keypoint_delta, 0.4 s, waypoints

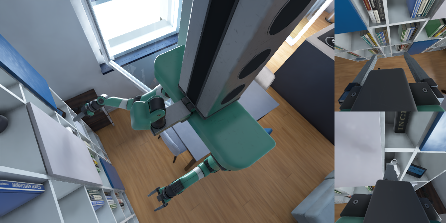R -566 1039 457, -81 44 -38, -43 0 90, 0. L -42 1199 -27, -57 75 -32, -49 0 87, 80. Base. Camera 2310, 4 89 45, 100 -4 0

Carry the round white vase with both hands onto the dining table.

R477500483 L500500500
